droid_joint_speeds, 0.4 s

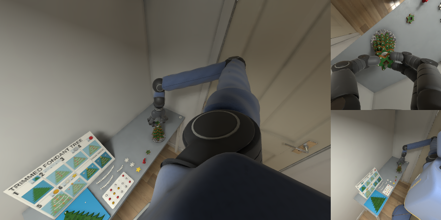R joints 62 86 -79 128 -72 -16 76, 489 -526 197, 10 1 -99, 60 80 7, 24, tips 0 -25 158, 15 18 158, -15 25 161. Torso joints 898. Base. Head -55 43. Camera 101 -79 900, 42 -60 -68, -82 -57 0

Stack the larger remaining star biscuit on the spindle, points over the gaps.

[-0.06, -0.02, -0.04, -0.04, 0.09, -0.06, -0.04, 0.94, 0.000, -0.003, 0.002, 0.000, -0.001, -0.001, 0.000, 0.000, 0.000, 0.000, 0.000, 0.000, 0.000, 0.00, 0.00]
